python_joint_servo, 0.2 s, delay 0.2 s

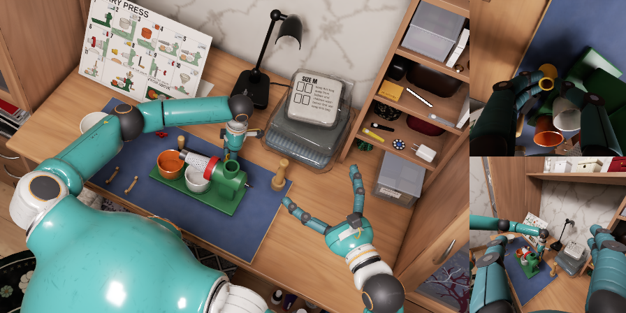R joints 12 65 72 136 122 -65 80, 311 -285 515, 66 75 -7, 74 -64 20, 126, tips 0 -75 146, 12 74 147, -12 74 147. L joints 91 22 -60 63 71 -95 86, 556 4 74, -3 2 -100, -87 -49 2, 14, tips 0 17 144, 12 -14 146, -12 -15 147. Torso joints 437. Base. Camera -273 -296 1442, 51 18 -84, 44 -89 8
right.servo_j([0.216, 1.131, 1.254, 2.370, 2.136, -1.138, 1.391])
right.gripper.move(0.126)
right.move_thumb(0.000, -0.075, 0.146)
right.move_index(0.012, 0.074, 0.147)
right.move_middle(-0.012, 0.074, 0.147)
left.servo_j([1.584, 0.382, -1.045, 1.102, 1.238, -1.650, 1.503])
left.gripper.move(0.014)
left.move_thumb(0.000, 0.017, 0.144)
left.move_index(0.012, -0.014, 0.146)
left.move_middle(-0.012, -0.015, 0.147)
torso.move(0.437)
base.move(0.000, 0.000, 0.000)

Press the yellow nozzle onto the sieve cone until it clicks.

left.servo_j([1.476, 0.559, -0.789, 1.274, 1.425, -1.547, 1.377])
left.gripper.move(0.001)
left.move_thumb(0.000, -0.009, 0.131)
left.move_index(0.012, 0.006, 0.137)
left.move_middle(-0.012, 0.008, 0.136)
